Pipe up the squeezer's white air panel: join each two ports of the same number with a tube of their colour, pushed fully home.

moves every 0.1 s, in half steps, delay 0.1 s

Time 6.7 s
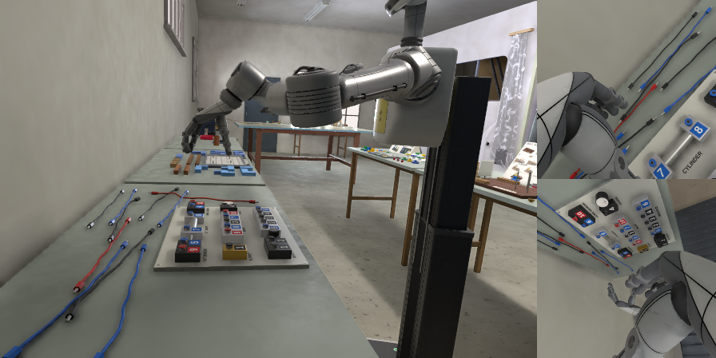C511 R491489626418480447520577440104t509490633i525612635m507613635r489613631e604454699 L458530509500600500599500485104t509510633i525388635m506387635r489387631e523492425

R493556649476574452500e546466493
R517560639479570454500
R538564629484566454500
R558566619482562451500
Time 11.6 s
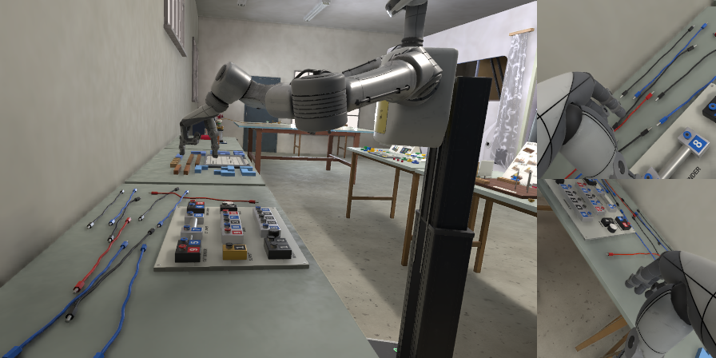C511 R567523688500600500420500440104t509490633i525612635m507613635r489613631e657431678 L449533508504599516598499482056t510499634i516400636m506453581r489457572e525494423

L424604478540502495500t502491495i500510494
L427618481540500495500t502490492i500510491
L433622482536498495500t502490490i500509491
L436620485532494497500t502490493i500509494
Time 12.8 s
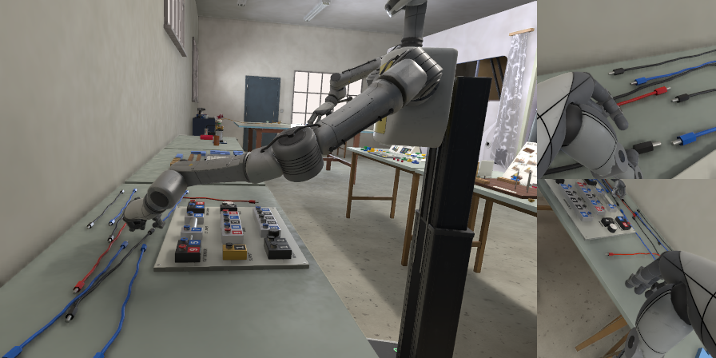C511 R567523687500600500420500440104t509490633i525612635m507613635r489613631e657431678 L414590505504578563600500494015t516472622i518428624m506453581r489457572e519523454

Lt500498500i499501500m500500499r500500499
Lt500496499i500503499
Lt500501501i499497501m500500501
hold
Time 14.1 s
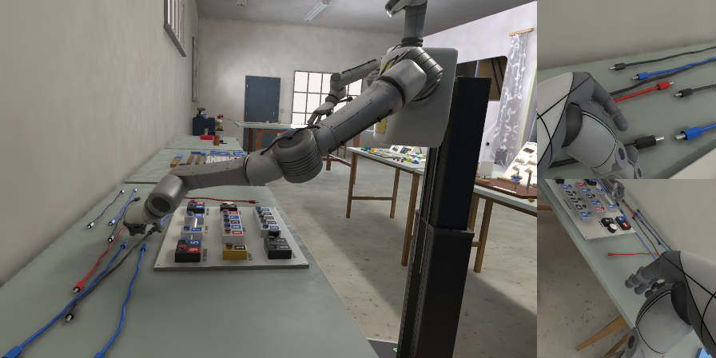C511 R567523687500600500420500440104t509490633i525612635m507613635r489613631e657431678 L414594505503578562600500495011t516469622i518430623m507453580r489457571e519524456

L504516503500498500500t500499500i500501500
L503512501t500498500i500502500
L503508501t501490498i502509497m500500498r500500499
L502504499t500498500i500502500m500500501r500500501
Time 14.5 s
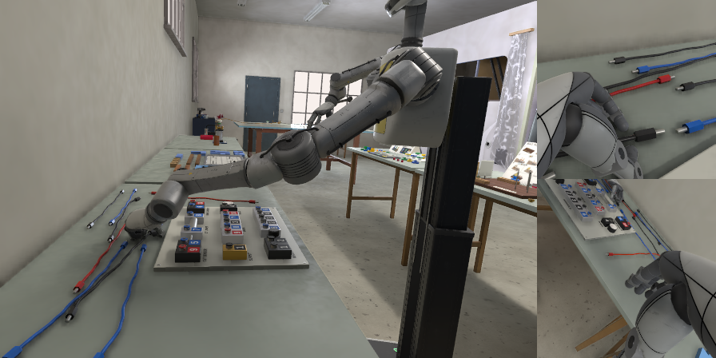C511 R567523687500600500420500440104t509490633i525612635m507613635r489613631e657431678 L414597506503578562600500496009t517468622i518431623m507453580r489457571e519526459

Lt500494498i501506498m500500499r500500499
Lt499503502i499497502m500500501r500500501
Lt500501501i500499501
Lt500498502i500502502
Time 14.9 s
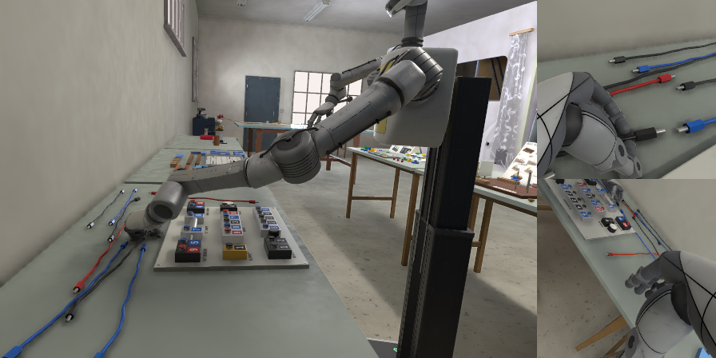C511 R567523688500600500420500440104t509490633i525612635m507613635r489613631e657431678 L414597506503578562600500496003t518463621i519434623m507453579r489457571e518526460

hold
Lt500496500i500504500
Lt501495500i500505500
Lt501495500i501505500
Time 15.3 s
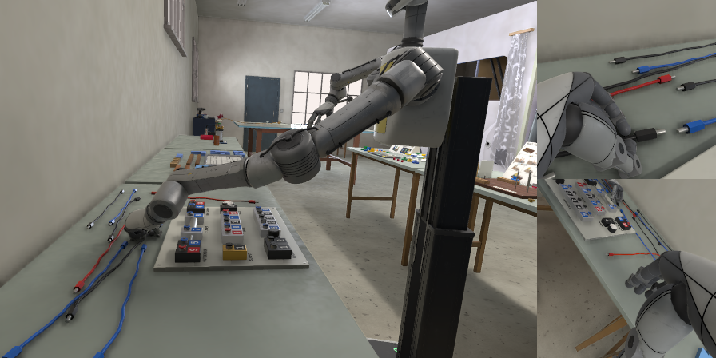C511 R567523688500600500420500440104t509490633i525612635m507613635r489613631e657431678 L414597506502578562600500496000t518460622i519437624m507453580r489457571e518525460

Li501505500
Lt501495500i501505500
Lt500499499i499501499
Lt501490496i501511495m500500499r500500499
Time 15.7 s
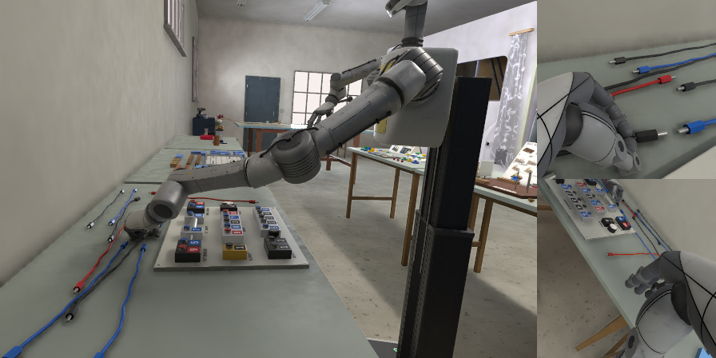C511 R567523687500600500420500440104t509490633i525612635m507613635r489613631e657431678 L414597506502578562600500496000t518458623i520440625m507453580r489457571e518525460

Lt502480491i503520488m500500497r500500497
Lt503473487i505525484m500500496
L506502499t503474487i505525483r500500497
Lt503474487m500500497r500500497
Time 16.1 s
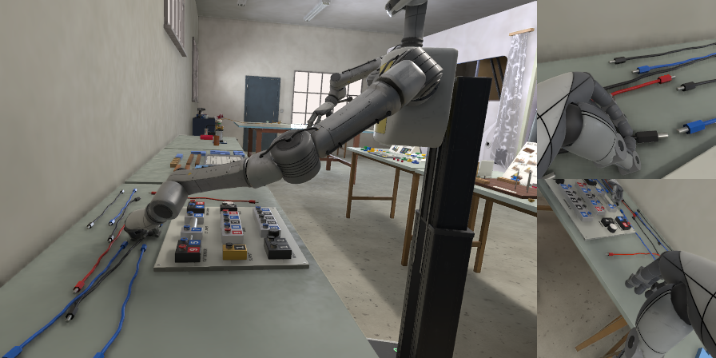C511 R567523688500600500420500440104t509490633i525612635m507613635r489613631e657431678 L414597506502578562600500496000t518457622i520440624m507453576r489457569e518525460

Lt503475487m500500497r500500497
Lt503475487m500500497r500499497
Lt503475487m500500497r500499497
L505498497t503475487m500500497r500499497
L509480495498502501500t503475487m500500497r500499497e502488477
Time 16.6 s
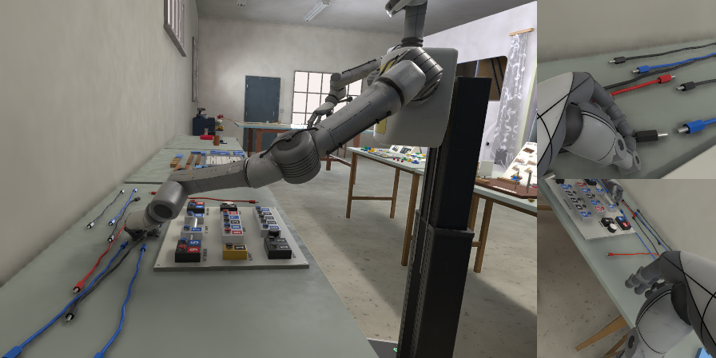C511 R567523688500600500420500440104t509490633i525612635m507613635r489613631e657431678 L414597506502578562600500496000t518457622i520441624m507453572r489456564e518526460

L515456490496508502500t503475487m500499497e507480452
L533440481492518502500t503477488i505523485r500499498
L554440475486530503500t503474487i505525483m500499498r500499499
L574446469480542505500t503474487m500499499r500499499
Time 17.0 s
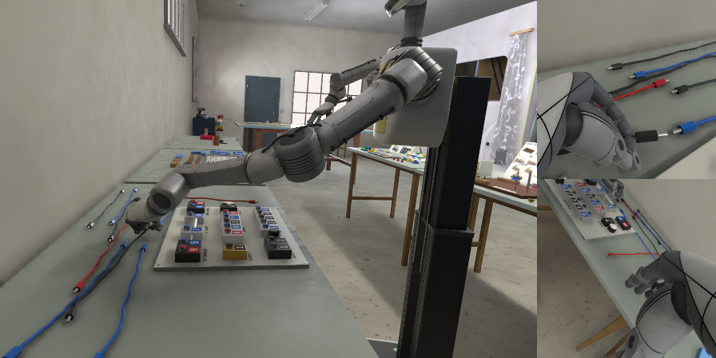C511 R566523688500600500420500440104t509490633i525612635m507613635r489613631e657431678 L417590504506581559599501489000t518457622i520441624m507452569r489455561e521522450

L587454467477548507500t503474487
L593458467476552510500t503474487
L594462468475552513500t503474487
L596462472472548516500t503474487e538454429
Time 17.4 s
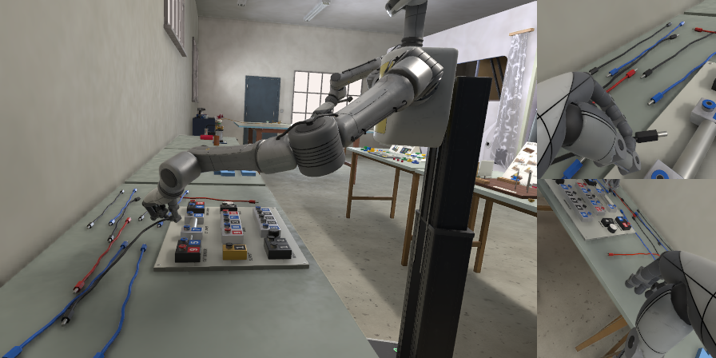C511 R567523687500600500420500440104t509490633i525612635m507613635r489613631e657431678 L435581496516590540590502458000t518457622i519441624m507451568r489454560e528515432

L598460473471544522500t503474487e544448428
L598458477470540529500t503474487
L597456480470536533500t503474487
L597456484469530536500t503474487
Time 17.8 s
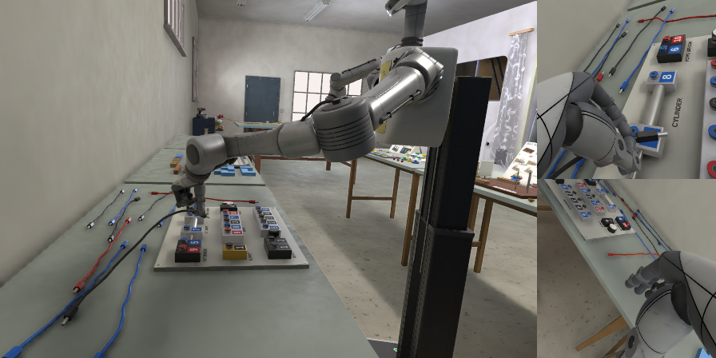C511 R567523687500600500420500440104t509490633i525612635m507613635r489613631e656431678 L454573490508599514572504431000t518458622i519441624m507451568r489454560e538505416

L594456486471526539500t503474487
R502498499 L594458486474524542500t503474487
L596462485475524544500t503474487
L596470481476524546500t503474487
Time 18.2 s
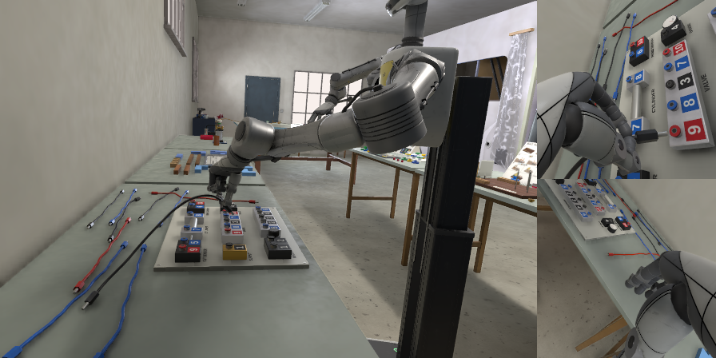C511 R567523687500600500420500440104t509490633i525612635m507613635r489613631e656431678 L473563486480598493555506417000t518458622i519441624m507451568r489454560e555499403

L595478475479526547500t503474487
L593492467483526547500t503474487
L590506461487528545500t503474487
L580524459490526538500t503474487
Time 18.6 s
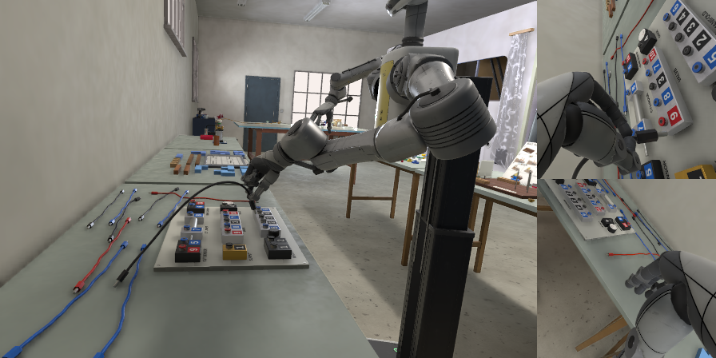C511 R567523687500600500420500440104t509490633i525612635m507613635r489613631e656431678 L492558480446583486537508407000t518457622i519441624m507451568r489454560e578499395

L566536462493522530500t503474487
L545546470496516522500t503474487
L530548480496510515500t503474487
L517542489t503476488i505522485
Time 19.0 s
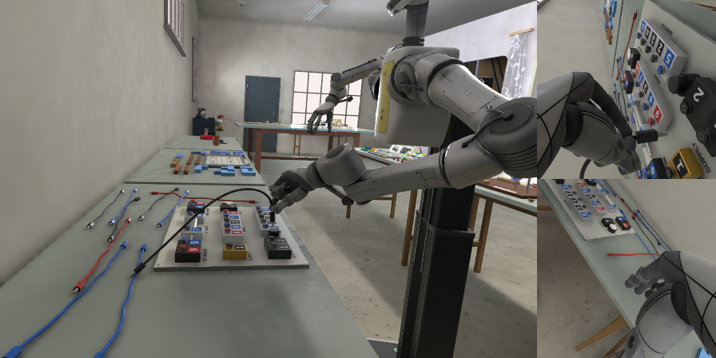C511 R567522687500600500420500440104t509490633i525612635m507613635r489613631e656431679 L505564473427568493519510402000t518458622i519441624m507451568r489454560e606506396

L506532495t502482492i503518490m500500499r500499499
L502516499498500501500t501487495i502512493
Lt501487495
L502500499t501487495
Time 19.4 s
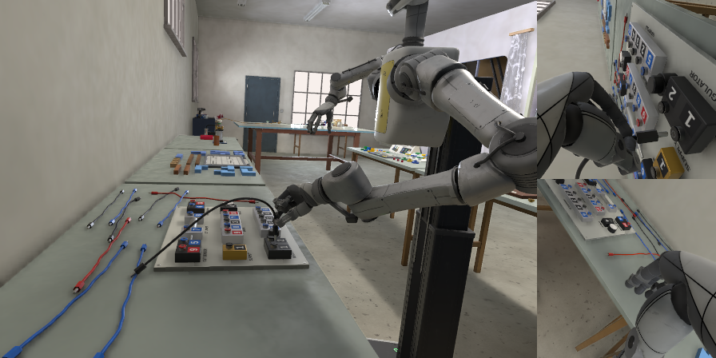C511 R567523687500600500420500440104t509490633i525612635m507613635r489613631e656431679 L507571472424565493517509402000t518458623i520441624m507451567r489453559e612512399

Lt501487495m500500501r500500501
Lt501487495
Lt501487495
L499498498t501487495
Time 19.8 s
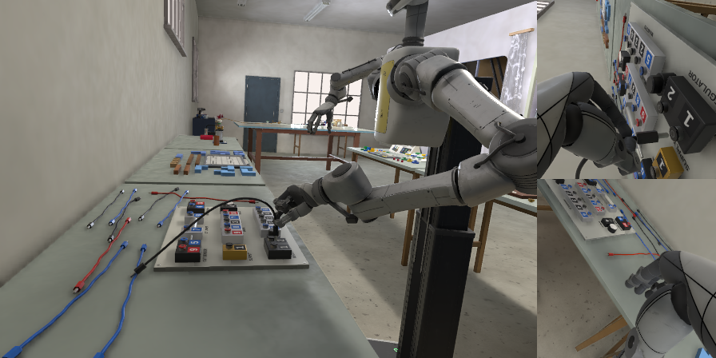C511 R567523687500600500420500440104t509490633i525612635m507613635r489613631e656431679 L507571472424565493517509402000t518458622i519441624m507451567r489453560e612513399

Lt501487495
Lt501487495
Lt501487495
Lt501487495
Lt501487495
L502502499503500505500t501487495
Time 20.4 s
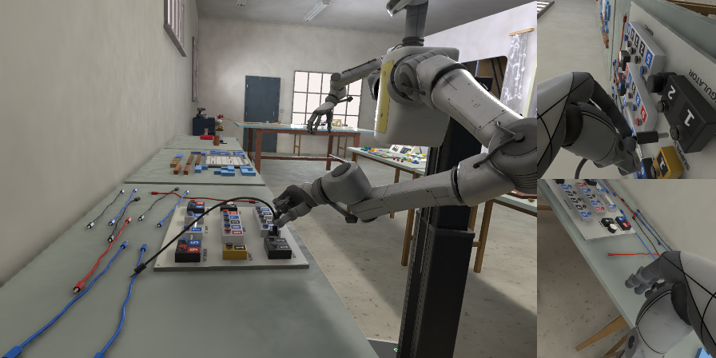C511 R567523687500600500420500440104t509490633i525612635m507613635r489613631e656431678 L507571472424565493517509402000t518458622i519441624m507451567r489453560e612512399

L504506500506500512500t501487495
L504508500505500513500t501487495
L504508498t501487495
L502506499501500502500t501487495
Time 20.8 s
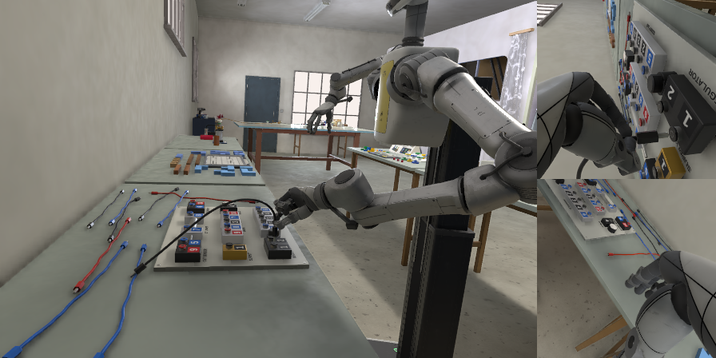C511 R567523687500600500420500440104t509490633i525612635m507613635r489613631e656431678 L507572472420560495516513402000t518458622i519441624m507451567r489453560e618519404

L502506499t501487495
L502506499t501487495
L502506499t501487495
L502506499t501487495
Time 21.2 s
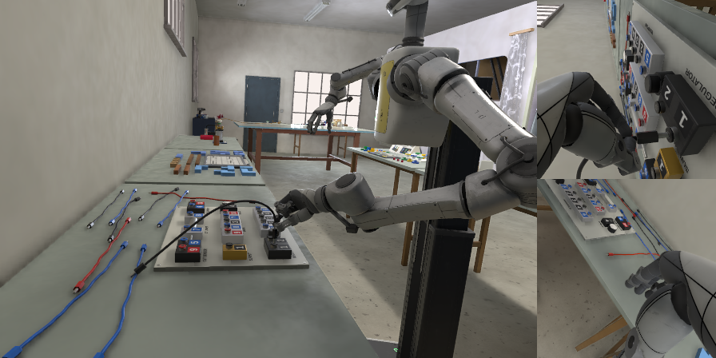C511 R567523687500600500420500440104t509490633i525612635m507613635r489613631e656431678 L507573472420560495516513402000t518458622i519441624m507451567r489453560e619520405

Lt501487495
Lt501487495
Lt501487495
Lt501487495
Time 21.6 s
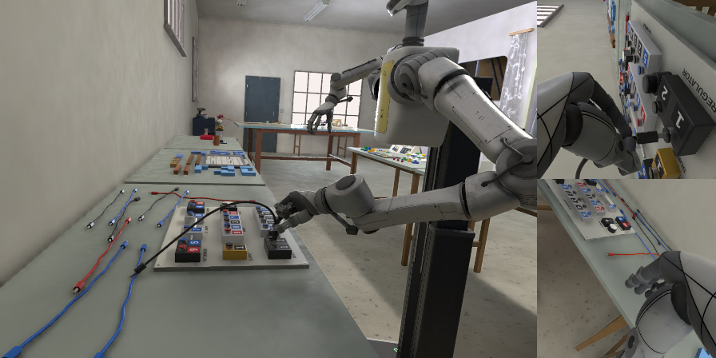C511 R567523687500600500420500440104t509490633i525612635m507613635r489613631e656431678 L508574472420560495516513402000t518458622i519441624m507451567r489453560e619521405

L499502498t501487495
L499508498t501487495
L502514499t501487495
L502516499t502486494i503513493
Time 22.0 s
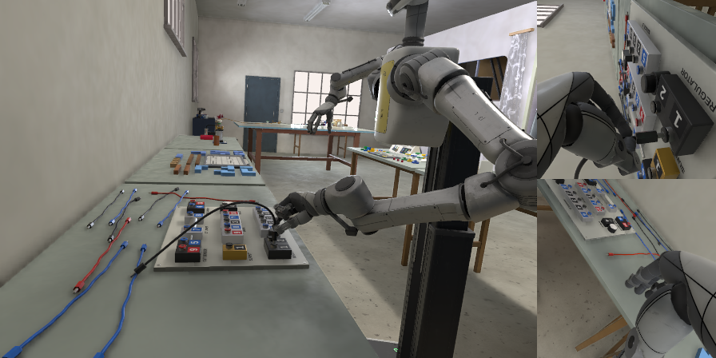C511 R567523687500600500420500440104t509490633i525612635m507613635r489613631e656431678 L507575472420560495516513402000t518458622i519441624m507451567r489453560e619522406

L502514499t501487495i502512494
L501516497t501485494i501514492
L501516497t502483493i500516491
Lt502480491i502518489
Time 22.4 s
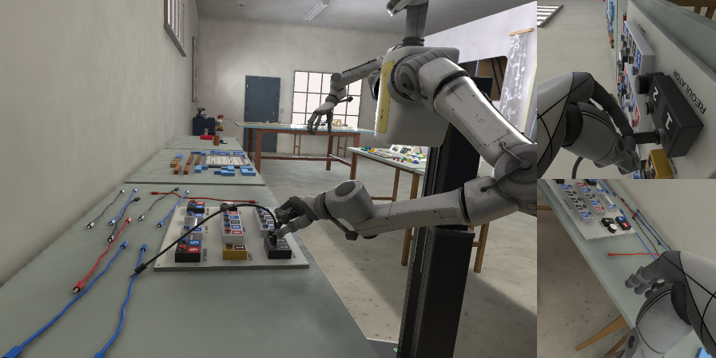C511 R567523687500600500420500440104t509490633i525612635m507613635r489613631e656431679 L507577472420559495516514402000t518457622i522443623m507451568r489453560e620524407

Lt502478490i501519488
Lt503476488i503521486
Lt503475487i504522485
Lt503475487
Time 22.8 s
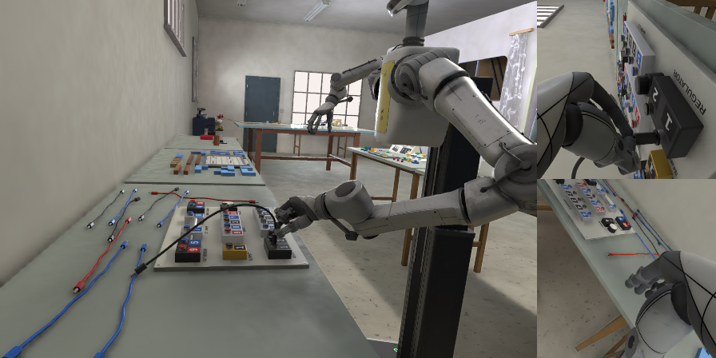C511 R567523688500600500420500440104t509490633i525612635m507613635r489613631e656431679 L508577473420559495516514402000t518458622i520444623m507451568r489453560e620524407

Lt503474487
Lt503474487
L500506496t503474487
L500500496t503474487
L499494498t503475488i504520486r500501500
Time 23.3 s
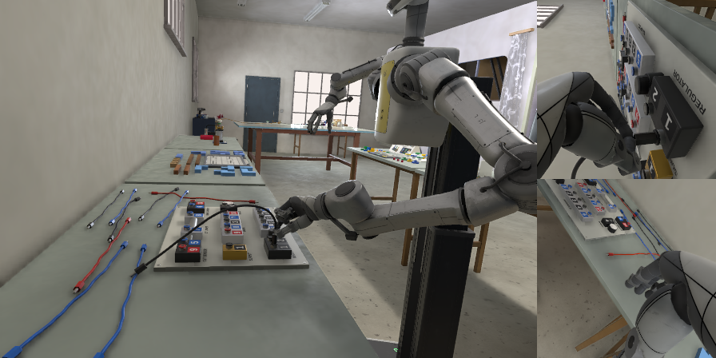C511 R567523688500600500420500440104t509490633i525612635m507613635r489613631e656431679 L508577473420559495516513402000t518458622i520444623m507451568r489453560e620524407

L499492498t501486493i502510492m500501503r500502503
Lt499502499i499495499m500501504r500501505
L502496499t498511500i498486501m500500508r500502509
Lt498512501i498484502m500501506r501503508
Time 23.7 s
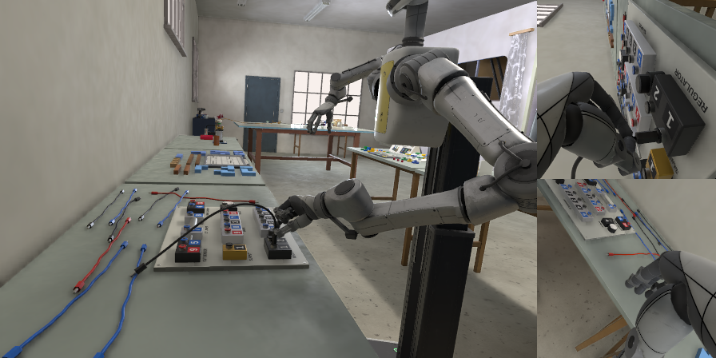C511 R567523687500600500420500440104t509490633i525612635m507613635r489613631e656431678 L507577472420560495516513402000t518458621i520443622m507452570r489454563e620523406

Lt498510501m500500503r500501505
Lt499503500i499497500m500500502r500500502
Lm500500505r500500501
L506496499500502500500i500501500
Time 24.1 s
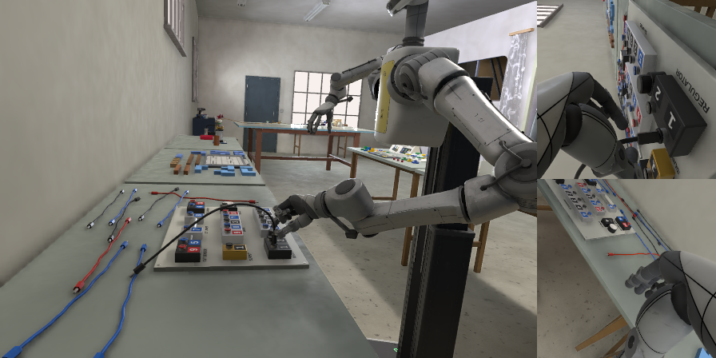C511 R567523687500600500420500440104t509490633i525612635m507613635r489613631e656431678 L507576472420560495516513402013t516470622i518428624m507453576r489456571e620523407

L520486499500504500500i500501500m500500502
L532474497500510500500m500500501
L541466493499526503500
L538464487499542503500
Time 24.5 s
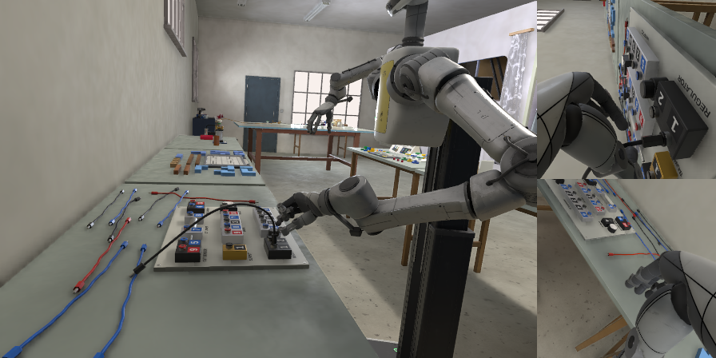C511 R567523687500600500420500440104t509490633i525612635m507613635r489613631e656431678 L511574472420560498512513402012t516469622i518429624m507453580r489457571e622519404

L527470482497554504500
L512476480497560504500
L503482480496562502500
L496486479496562502500
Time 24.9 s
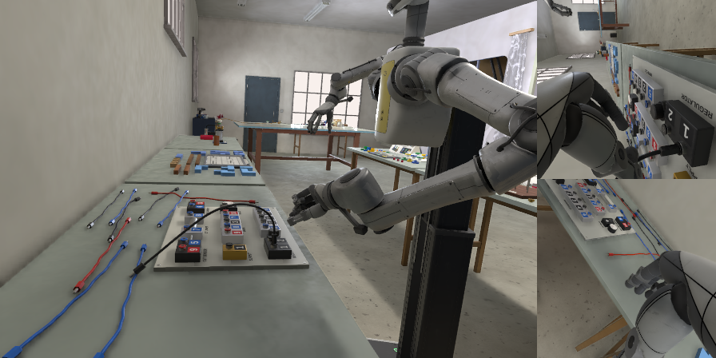C511 R567522687500600500420500440104t509490633i525612635m507613635r489613631e656431678 L518567471423558527475511404012t516469622i518429624m507453581r489457571e614500395

L493490481496558502500
L492492484495552503500
L493492486495544503500
L494494488496538502500
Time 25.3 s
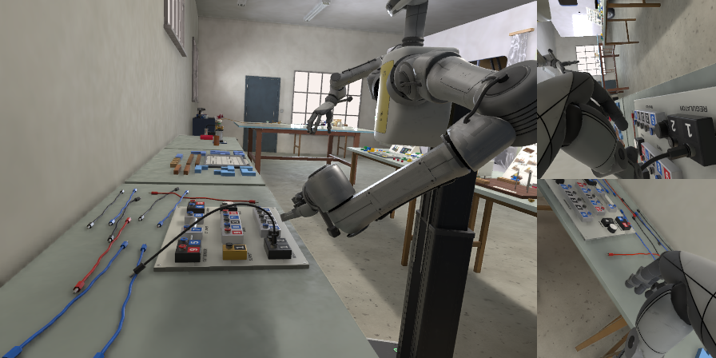C511 R566522687500600500420500440104t509490633i525612635m507613635r489613631e656431678 L517565468439557554438508422012t516469622i518429624m507453581r489457571e596491392

L493496490497532499500
L494496492497524499500
hold
hold
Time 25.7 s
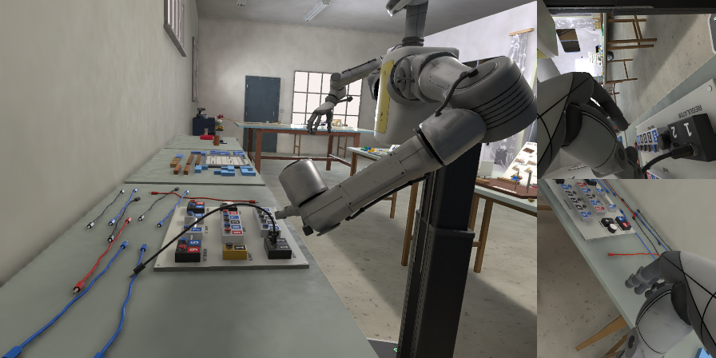C511 R566522687500600500420500440104t509490633i525612635m507613635r489613631e656431678 L516564466453558566421506439012t516469622i518429624m507453581r489457571e586491392

L503498501498500501500
hold
hold
hold
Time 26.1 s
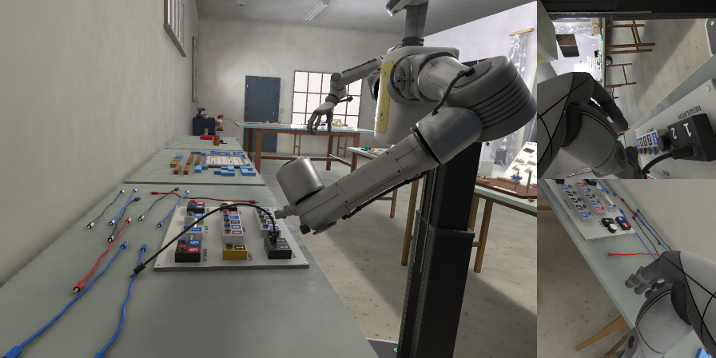C511 R567522687500600500420500440104t509490633i525612635m507613635r489613631e656431678 L516564467454559566420505440012t516469622i518429624m507453581r489457571e585491392

hold
hold
L503500501
hold
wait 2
